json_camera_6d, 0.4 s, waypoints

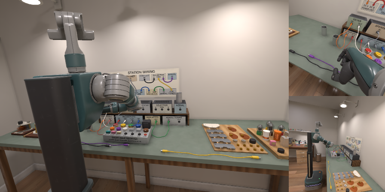R -450 248 961, -38 89 26, 12 -23 97, 14, tips 17 27 107, 17 68 108, 6 44 74, -10 41 66, -21 39 59. Base. Camera 529, -6 -98 -21
{"arm": {"position": [-0.450, 0.248, 0.961], "rotation": [-0.917, -0.399, 0.020, 0.121, -0.230, 0.966], "gripper": 0.014, "thumb": [0.017, 0.027, 0.107], "index": [0.017, 0.068, 0.108], "middle": [0.006, 0.044, 0.074], "ring": [-0.010, 0.041, 0.066], "little": [-0.021, 0.039, 0.059]}, "base": [0.000, 0.000, 0.000]}

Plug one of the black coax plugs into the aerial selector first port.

{"arm": {"position": [-0.451, 0.249, 0.962], "rotation": [-0.917, -0.397, 0.020, 0.121, -0.230, 0.966], "gripper": 0.014, "thumb": [0.016, 0.027, 0.106], "index": [0.017, 0.067, 0.108], "middle": [0.006, 0.044, 0.074], "ring": [-0.010, 0.041, 0.065], "little": [-0.021, 0.039, 0.059]}, "base": [0.001, 0.057, 0.000]}
